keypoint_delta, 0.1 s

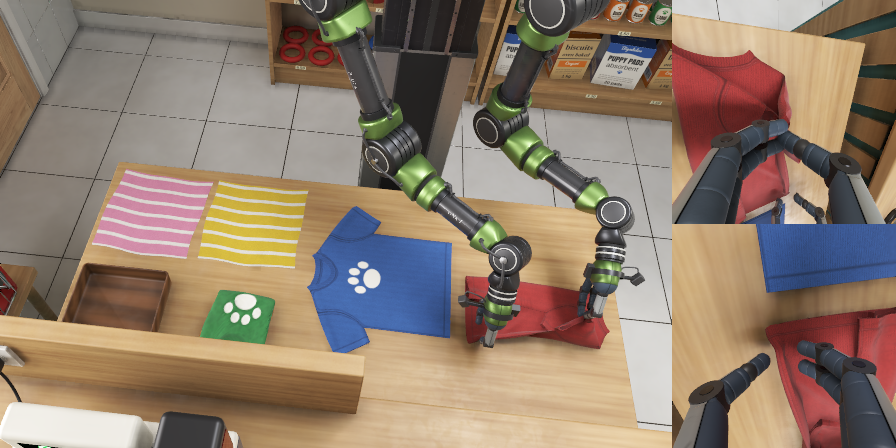R 392 1309 589, 0 100 1, 14 -1 99, 29, tips 0 -24 146, 12 23 147, -12 23 147. L 618 1254 607, -8 91 -40, -17 -40 -90, 0, tips 0 2 140, 12 -5 144, -12 -6 144. Base. Camera 1356, 3 83 56, 100 -4 0

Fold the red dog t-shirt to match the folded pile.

R499511495501502505502498514t500500500i500500500m500500500 L500500500t500484490i500516492m500517491
